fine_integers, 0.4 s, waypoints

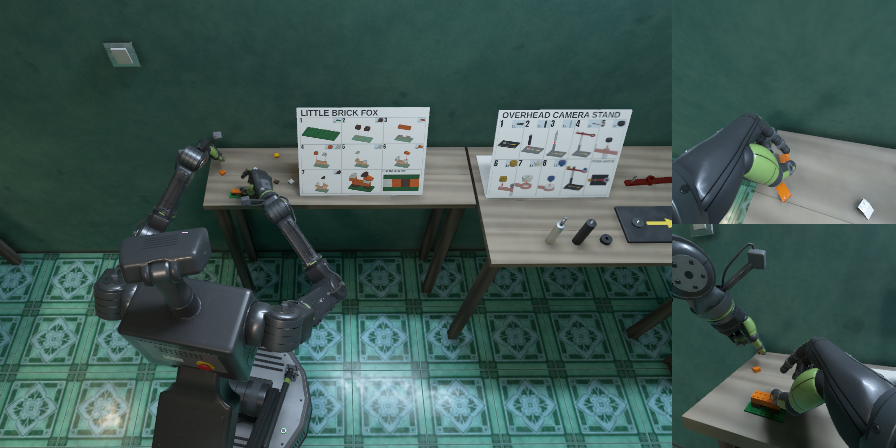R 570 67 826, 25 73 -64, 88 10 46, 16, tips 15 25 124, 15 68 125, 6 44 74, -9 40 66, -21 39 60. L 669 182 826, 36 -35 -86, -72 -69 -2, 4, tips 15 -33 124, 16 -59 125, 7 -44 68, -9 -40 60, -21 -40 54. Base. Camera -354 -431 2108, 54 10 -84, 19 -98 0
56953,6732,82585,-15560,-21342,-11814,1564,1492,2536,12437,1523,6848,12543,608,4352,7420,-946,4043,6574,-2119,3883,5952,66872,18239,82626,26336,-11275,7213,371,1499,-3250,12438,1579,-5856,12536,669,-4386,6760,-939,-4013,5967,-2082,-3954,5411,0,0,0

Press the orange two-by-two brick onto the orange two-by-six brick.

56980,6675,82293,-15590,-21373,-11776,2151,977,1932,12469,1509,6830,12542,567,4353,7374,-948,4052,6567,-2099,3884,5965,59473,14128,83484,23891,-14816,6633,0,1736,-4504,12091,1780,-4727,12100,670,-4389,6412,-972,-4137,5661,-2094,-4053,5172,-10,3,-2
